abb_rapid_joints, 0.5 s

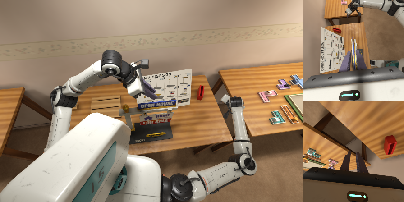R joints 66 69 -60 71 -123 67 42, 588 -640 156, 45 -36 -81, 62 79 0, 21. L joints 108 6 -55 81 -80 95 10, 415 -111 466, 15 -52 -84, -96 -28 1, 21. Torso joints 285. Base. Camera 65 -123 1008, 50 3 -87, 9 -100 2
T_ROB_R: MoveAbsJ [66.4,68.8,-60.0,71.0,-123.3,67.0,41.6], vmax, fine, tool0;
T_ROB_R: g_MoveTo 21.4;
T_ROB_L: MoveAbsJ [108.0,6.1,-55.4,80.9,-80.4,95.0,10.0], vmax, fine, tool0;
T_ROB_L: g_MoveTo 20.9;
Set_torso [284.7];
Set_base [0.0,0.0,0.0];

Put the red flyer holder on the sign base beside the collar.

T_ROB_R: MoveAbsJ [66.4,68.5,-60.0,70.9,-123.5,67.1,41.8], vmax, fine, tool0;
T_ROB_L: MoveAbsJ [108.0,6.3,-55.3,81.0,-80.4,95.0,10.0], vmax, fine, tool0;
Set_base [0.0,0.0,11.8];
